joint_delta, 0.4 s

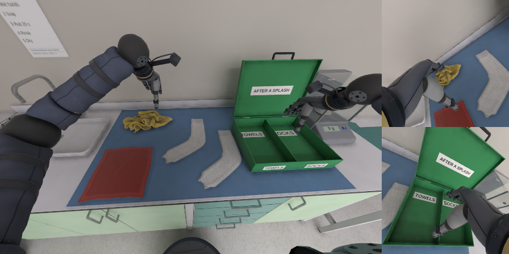R joints 16 96 -7 111 79 -63 44, 491 -462 1143, 5 12 -99, 95 -31 1, 96, tips 15 -12 123, 21 106 124, 4 106 125, -13 107 122, -28 104 102. L joints 88 24 -63 91 55 -98 56, 614 82 1203, 0 0 -100, -100 0 0, 96, tips 15 12 123, 21 -106 124, 4 -106 125, -13 -107 122, -28 -104 102. Torso joints 760. Base. Head -6 43. Camera 132 -9 1477, 73 -7 -68, -10 -100 0

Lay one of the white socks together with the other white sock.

R688318319476384422502500 L500500500499500500499500 T499 B500500500
